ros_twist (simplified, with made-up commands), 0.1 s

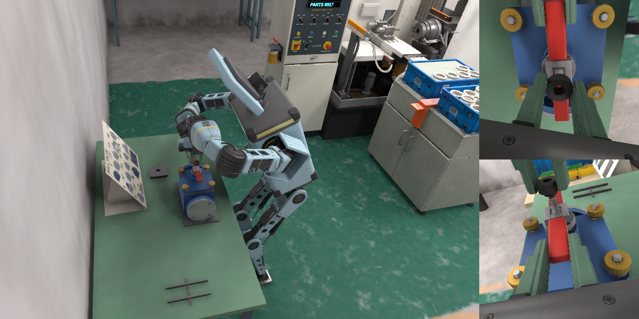R 396 17 217, -2 97 -26, 100 2 0, 21. L 394 87 262, 1 -1 -100, -96 27 -1, 26. Base. Camera 651 1382 1357, -26 -73 -63, -96 28 8

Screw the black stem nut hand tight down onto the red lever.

right_twist: {linear: {x: 0.000, y: 0.000, z: 0.000}, angular: {x: 0.00, y: 0.00, z: 0.00}}
right_gripper: {position: 0.000}
left_twist: {linear: {x: -0.001, y: -0.001, z: -0.027}, angular: {x: 0.00, y: 0.00, z: 0.00}}
left_gripper: {position: 0.000}
cmd_vel: {linear: {x: 0.000, y: 0.000}, angular: {z: 0.00}}
